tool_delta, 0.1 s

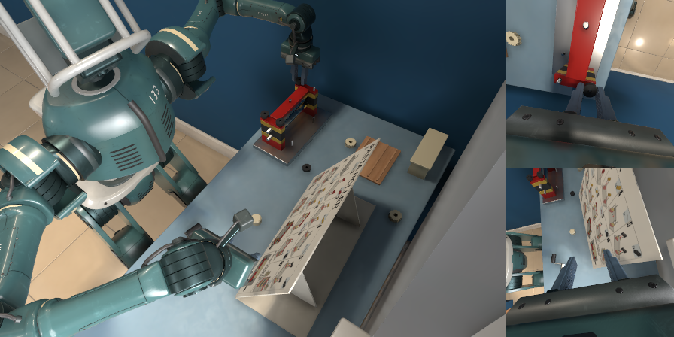R -68 672 314, 27 82 50, 84 5 -54, 50. L 92 808 955, 0 100 0, -80 0 60, 23. Base. Camera 950, -5 80 60, 100 7 0

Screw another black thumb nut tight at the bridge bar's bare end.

R500500500 L501500500499500559490 B500500500
